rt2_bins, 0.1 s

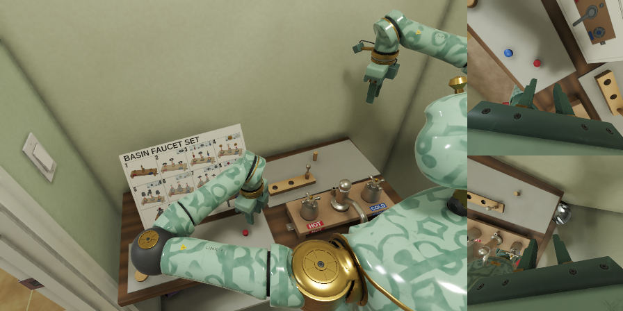R 565 -173 1140, 0 -1 -100, 59 -81 1, 32. L 375 285 947, 0 -1 -100, 71 -71 0, 34. Base. Camera -97 381 1675, 71 -9 -70, -23 -97 -10

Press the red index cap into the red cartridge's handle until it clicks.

0 128 128 128 128 128 128 182 127 134 124 128 128 128 177 128 128 128
